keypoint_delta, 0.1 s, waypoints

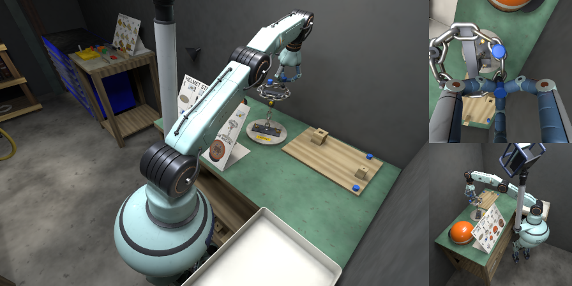R 312 461 948, -2 99 12, 80 -5 59, 16, tips 0 -16 132, 13 7 131, -15 8 132. Base. Camera 738, -1 66 75, 100 1 0

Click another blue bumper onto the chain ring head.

R499502502514500504490502487t500515489i481490486m522486480 B500500500
